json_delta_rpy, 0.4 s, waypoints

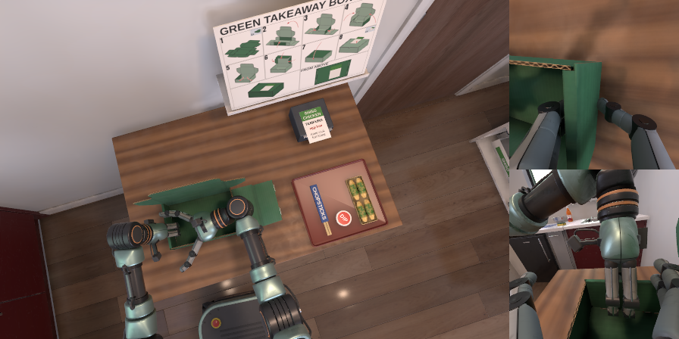R 541 102 100, -22 96 -19, 97 21 -8, 126, tips 0 -89 137, 12 88 138, -12 87 138. L 575 120 18, 1 -29 -96, -5 96 -29, 5, tips 0 11 144, 12 -10 147, -12 -11 146. Base. Camera 491 -146 1147, 21 -4 -98, -20 -98 0

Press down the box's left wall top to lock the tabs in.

{"right": {"position": {"x": -0.8, "y": -0.7, "z": -18.1}, "rotation": {"roll": -0.5, "pitch": 1.1, "yaw": 0.0}, "thumb": {"thumb_x": 0.0, "thumb_y": 0.1, "thumb_z": -0.7}, "index": {"index_x": 0.0, "index_y": 0.7, "index_z": -0.5}, "middle": {"middle_x": 0.0, "middle_y": 2.4, "middle_z": -0.4}}, "left": {"position": {"x": -0.1, "y": -0.2, "z": -0.5}, "rotation": {"roll": 0.0, "pitch": 0.1, "yaw": -0.1}, "grip": 0.00, "thumb": {"thumb_x": 0.0, "thumb_y": -8.6, "thumb_z": -3.7}, "index": {"index_x": 0.0, "index_y": 10.7, "index_z": -4.2}, "middle": {"middle_x": 0.0, "middle_y": 6.5, "middle_z": -2.8}}}
